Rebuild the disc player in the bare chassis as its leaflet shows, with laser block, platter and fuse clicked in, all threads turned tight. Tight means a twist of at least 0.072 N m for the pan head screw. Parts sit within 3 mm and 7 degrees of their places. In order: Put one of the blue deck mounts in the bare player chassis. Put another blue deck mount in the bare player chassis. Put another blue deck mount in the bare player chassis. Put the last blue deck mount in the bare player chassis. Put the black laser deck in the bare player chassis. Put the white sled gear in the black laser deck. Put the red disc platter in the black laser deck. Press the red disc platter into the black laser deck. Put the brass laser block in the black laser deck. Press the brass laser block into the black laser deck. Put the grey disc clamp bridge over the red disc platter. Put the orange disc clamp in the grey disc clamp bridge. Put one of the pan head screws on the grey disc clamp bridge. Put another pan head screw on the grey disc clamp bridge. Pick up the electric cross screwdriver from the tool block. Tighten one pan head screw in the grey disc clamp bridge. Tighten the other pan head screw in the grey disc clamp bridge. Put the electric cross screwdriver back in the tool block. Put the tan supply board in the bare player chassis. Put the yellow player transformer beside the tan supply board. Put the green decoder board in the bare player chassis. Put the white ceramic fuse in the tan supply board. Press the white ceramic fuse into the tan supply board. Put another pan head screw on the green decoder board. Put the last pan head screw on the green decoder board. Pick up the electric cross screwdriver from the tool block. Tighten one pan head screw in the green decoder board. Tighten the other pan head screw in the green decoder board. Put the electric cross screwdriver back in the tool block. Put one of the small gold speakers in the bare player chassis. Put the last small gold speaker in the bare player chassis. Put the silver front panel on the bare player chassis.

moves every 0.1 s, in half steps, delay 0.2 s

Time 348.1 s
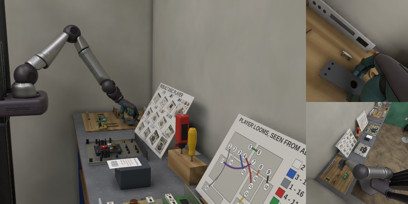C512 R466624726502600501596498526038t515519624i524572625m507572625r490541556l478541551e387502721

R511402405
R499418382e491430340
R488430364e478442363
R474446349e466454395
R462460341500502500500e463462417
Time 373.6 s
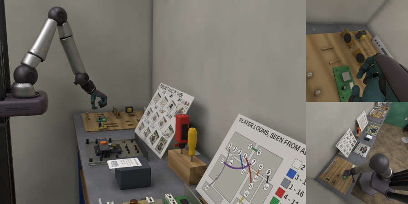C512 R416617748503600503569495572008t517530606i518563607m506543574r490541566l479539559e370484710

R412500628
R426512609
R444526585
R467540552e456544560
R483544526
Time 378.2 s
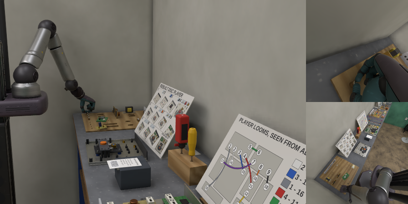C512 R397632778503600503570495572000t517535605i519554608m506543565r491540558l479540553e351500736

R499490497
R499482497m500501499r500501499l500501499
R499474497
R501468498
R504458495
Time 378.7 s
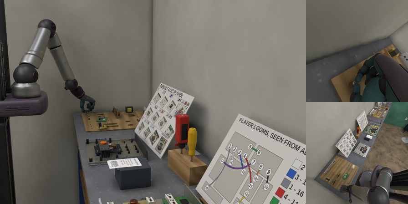C512 R396630778503600503570495572000t517535606i519553608m506545563r490542557l478542551e350498735

R511448485
R534436458
R561432427
R585440395499500502500
R596456373
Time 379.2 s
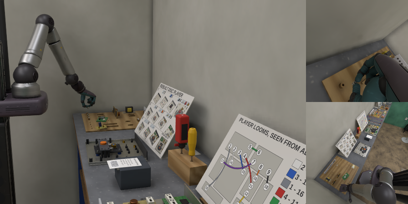C512 R401619773504600503569495572000t517535606i519553608m506545563r490542556l478542551e353490725

R596472360499502502500
R592482353499502502500
R585488348t501505498i502493497r500501499
R581492343501502504500e580488372
R572494338e566492370
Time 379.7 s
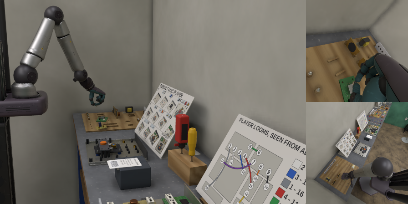C512 R421613743502600503570496571000t518535606i520553608m506545563r490542556l478542551e373482702

R565496334
R557496331
R551496330499500502500
R545494328
R538494325499502502500
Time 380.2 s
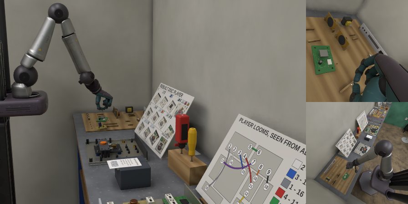C512 R433612713501600503571497571000t518535606i521552609m506545563r490543556l478542551e384481676

R532492324
R526492324t501506497i499494496
R521490324497500503500
R518490323
R515492324
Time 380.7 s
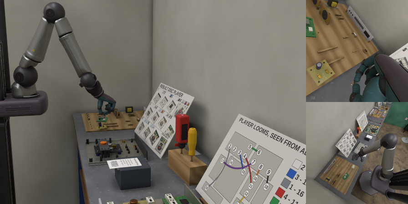C512 R440611678500600503571498570000t518535606i519552608m506545563r490543556l478542551e384482659

R511494323499500502500
R509502325
R507512330499502502500
R505532351
R502548379
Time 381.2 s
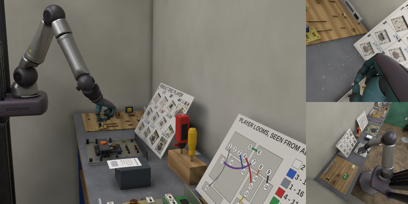C512 R443610643499600503571499570000t518535606i519552608m506545563r490543556l478542551e388487649

R499556422
R498554460
R498538485
hold
R498506499
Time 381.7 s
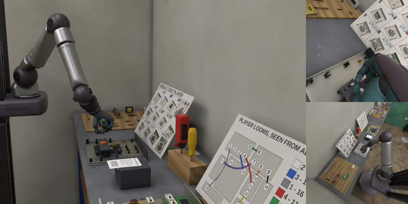C512 R443620627498600503572500570000t518535606i519552608m506545563r490543556l478542551e395496639

hold
hold
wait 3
R497498503e495498496
Re495498496
R497498503
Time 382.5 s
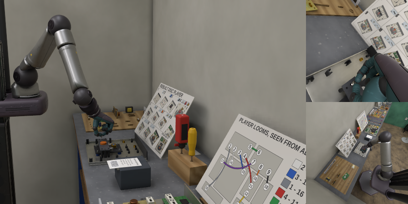C512 R443621626498600502572500570000t518535606i519553608m506545563r490543556l478542551e395497639

hold
hold
R499500502494500494500
R501504503488500490500
R501508503488500490500
R499512502
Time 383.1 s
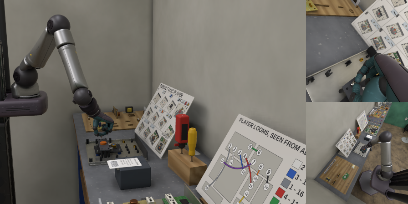C512 R443622627499600501572500570000t518535606i519553608m506545563r490543556l478542551e394496639

R500514500
R498516499499500497500
hold
hold
hold
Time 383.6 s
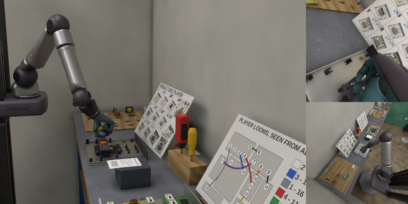C512 R444624627503600497572500570000t518535606i519553608m506545563r490543556l478542551e394496638

hold
R497490501
R497476501
R497474501t501508496i501494497
Rt500506498i501494497
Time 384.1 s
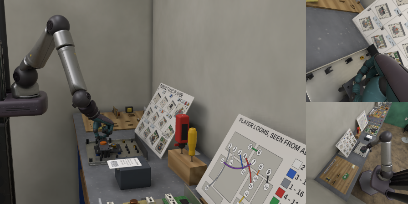C512 R444624627504600497572500570000t518537606i519551607m506545563r490543556l478542551e394496638

hold
Rt500505498
Rt501506498
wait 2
R497490503t500503498i500498498m500500502r500500501l500500501
R497476510t500497501i499506500r500499504l501499504
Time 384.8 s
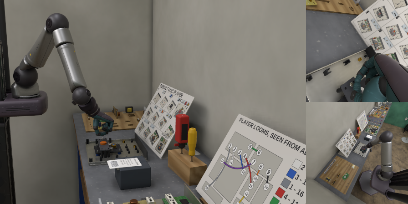C512 R444621627504600497572500570000t518539606i520549607m507545562r490543556l478542551e393495639

R495470536500502500500t500492502i499513501m500499506r500498508l501498506
R494474572502506501500t500491501i498513501m500499509r500499505l501498506
R497486610503510499500
R500494640503512499500t500498499m500500505r500500502l500499502
R501500657503512499500
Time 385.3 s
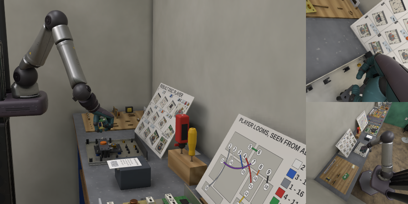C512 R444617636503600497574499568008t518530607i518563608m507544572r490541563l479539558e390490645

R501504666502510501500r500500502l500500501e491480548
R497504669502510501500r500500502
R496504668502510501500
R489500668503510499500r500499501
R483498669503510499500i500499500
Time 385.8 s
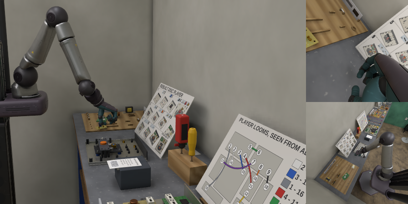C512 R445618672504600498579498561009t518530606i518564608m507544574r490541566l479539559e389486655

R475496668502510501500
R469492666502510501500
R460490661503512499500
R452488661503512499500
R443484656503510499500
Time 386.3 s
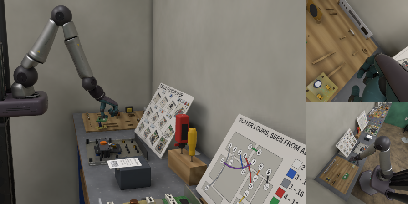C512 R440617706504600499583497555008t518530606i518564608m507544574r490540566l479539559e388484677

R435482654503510499500
R424482648503508499500
R417482644503508499500
R410484640503508499500e391502600
R401486635504508499500e390504585
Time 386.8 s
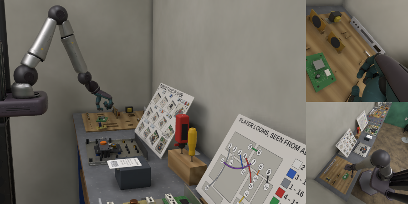C512 R428614734504600500586496550008t518530606i518564608m507544574r490540566l479539559e373483703

R393496628503508499500e383514581
R389504620503508499500e366526586
R394522605502508501500e368540587
R408540586e393550582
R432554558502504501500
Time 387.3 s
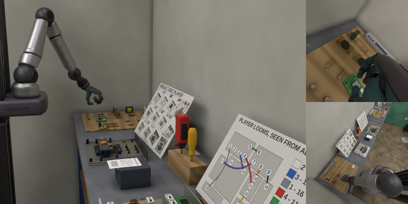C512 R408614759505600501589495545008t518530606i518564608m507544574r490540566l479539559e349486721

R459558531
R481548513
hold
hold
hold
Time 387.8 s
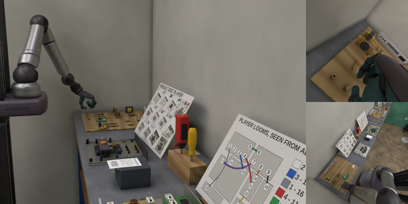C512 R399624767505600502590495544008t518530606i518564608m507544574r490540566l479539559e343494731

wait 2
R499500497
R499508496
R500522492
R501530490503500499500
R500530492
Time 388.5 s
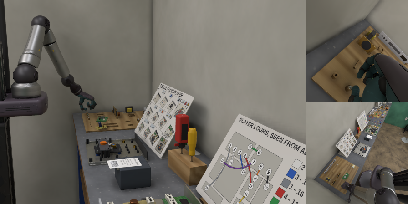C512 R399626767504600502590495544008t518530606i518564608m507544574r490540566l479539559e344495732

R499524496
R499522497500500500500
R499516497
R499510497
hold
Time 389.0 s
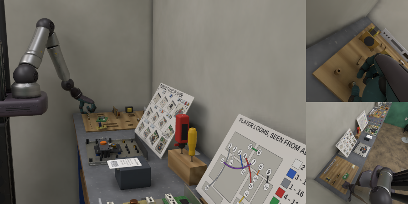C512 R399631766505600502590494544008t518530606i518564608m507544574r490540566l479539559e349498735

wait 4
R499498496
R502500494
hold
hold
R499498497
